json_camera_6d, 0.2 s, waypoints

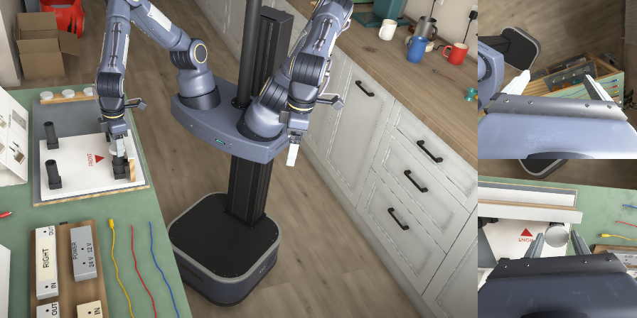R -386 -38 1404, -9 77 63, 48 59 -65, 55. L 135 -32 1145, -10 77 63, -12 62 -78, 110. Base. Camera 1879, 9 -77 -63
{"right": {"position": [-0.386, -0.038, 1.404], "rotation": [0.872, -0.249, 0.422, 0.482, 0.590, -0.648], "gripper": 0.055}, "left": {"position": [0.135, -0.032, 1.145], "rotation": [0.987, 0.153, -0.037, -0.125, 0.618, -0.776], "gripper": 0.110}, "base": [0.000, 0.000, 0.000]}

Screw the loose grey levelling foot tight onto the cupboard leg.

{"right": {"position": [-0.386, -0.038, 1.404], "rotation": [0.873, -0.247, 0.420, 0.480, 0.591, -0.649], "gripper": 0.042}, "left": {"position": [0.135, -0.032, 1.145], "rotation": [0.988, 0.153, -0.037, -0.125, 0.618, -0.776], "gripper": 0.110}, "base": [0.000, 0.000, 0.000]}
